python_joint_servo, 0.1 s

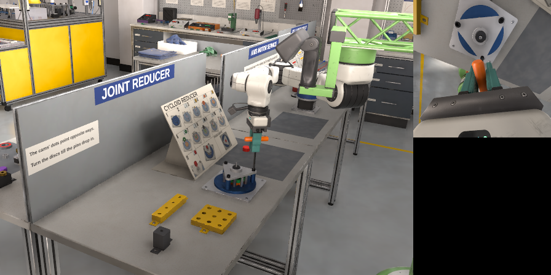R joints 52 86 -88 135 -91 94 55, 605 58 1007, 0 0 -100, 45 -89 0, 21. Torso joints 431. Base. Camera 364 1418 1570, 27 -89 -36, -95 -31 4
arm.servo_j([0.915, 1.503, -1.534, 2.348, -1.594, 1.646, 0.965])
arm.gripper.move(0.021)
torso.move(0.431)
base.move(0.000, 0.000, 0.000)

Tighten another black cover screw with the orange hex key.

arm.servo_j([0.924, 1.501, -1.534, 2.348, -1.594, 1.646, 1.396])
arm.gripper.move(0.000)
